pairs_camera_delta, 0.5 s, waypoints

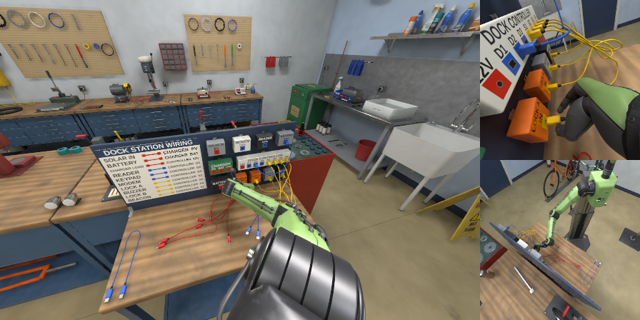R 24 152 918, -20 12 97, 97 19 17, 11, tips 7 30 122, 15 67 126, 7 45 64, -10 42 58. Base. Head -60 36. Camera 750, 0 -81 -58

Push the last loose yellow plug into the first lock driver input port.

position x=-1 y=-1 z=+0 rotation rx=+0.0 ry=-0.1 rz=+0.0 grip=+4 thumb thumb_x=+8 thumb_y=-4 thumb_z=+2 index index_x=-1 index_y=+1 index_z=-1 middle middle_x=+0 middle_y=-2 middle_z=+8 ring ring_x=+0 ring_y=-1 ring_z=+8 | base forward=+0 left=+0 turn_left=+0.0
